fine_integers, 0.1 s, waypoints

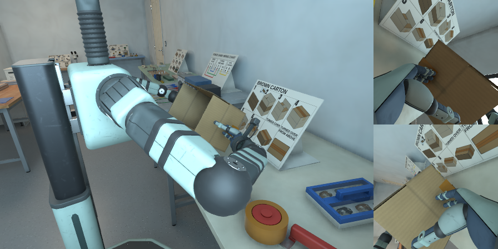R 408 -135 973, -24 92 31, 78 37 -51, 81, tips 12 -11 103, 18 89 104, 5 101 102, -11 90 102. L 444 182 974, -49 -82 30, -65 57 51, 81, tips 13 10 103, 17 -89 104, 3 -88 106, -11 -90 102. Base. Camera -39 -724 1282, 43 82 -38, 88 -48 -5
40849,-13506,97345,-10354,-7632,-6478,8060,1250,-1099,10306,1810,8912,10417,478,10102,10192,-1081,9024,10217,44394,18245,97388,9124,-8923,4069,8060,1292,1013,10317,1736,-8924,10415,319,-8762,10561,-1069,-9033,10216,0,0,0

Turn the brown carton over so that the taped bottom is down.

41268,-12636,97000,-10577,-5438,-5316,8060,1247,-1133,10310,1816,8918,10415,377,9833,10457,-1088,9014,10224,44704,17243,97014,9816,-6850,2846,8003,1312,1031,10378,1743,-8956,10432,219,-9958,10359,-1085,-9082,10143,-1,-3,0
